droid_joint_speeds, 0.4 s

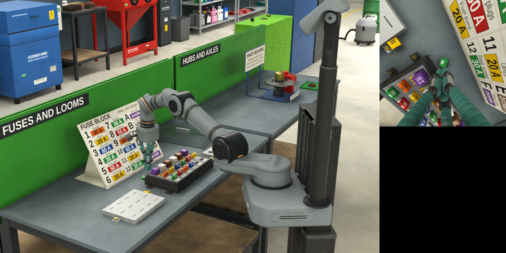R joints 22 29 62 50 -22 78 38, 524 -454 877, 2 -2 -100, 93 -36 2, 2. Torso joints 748. Base. Camera 426 1730 1875, -4 -94 -35, -100 4 0

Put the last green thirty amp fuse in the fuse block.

[0.10, -0.13, 0.11, -0.15, -0.03, 0.12, 0.06, 1.00, 0.000, 0.000, 0.000, 0.000]
